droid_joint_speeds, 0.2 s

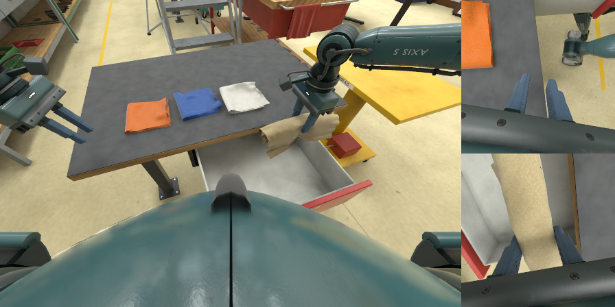R joints 106 44 -113 100 -81 75 -56, 475 -207 864, 2 1 -100, 95 32 2, 46. L joints 105 85 -102 107 -65 83 -69, 383 357 915, 0 -42 -91, -100 -1 0, 26. Torso joints 306. Base. Head 0 54. Camera 102 0 1224, 58 0 -81, 0 -100 0

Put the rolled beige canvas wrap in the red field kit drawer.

[-0.14, -0.03, -0.06, 0.21, -0.18, -0.18, 0.27, 0.67, 0.00, 0.00, 0.00, 0.00, 0.00, 0.00, 0.00, 0.77, 0.000, 0.000, 0.000, 0.00, 0.00, 0.00]
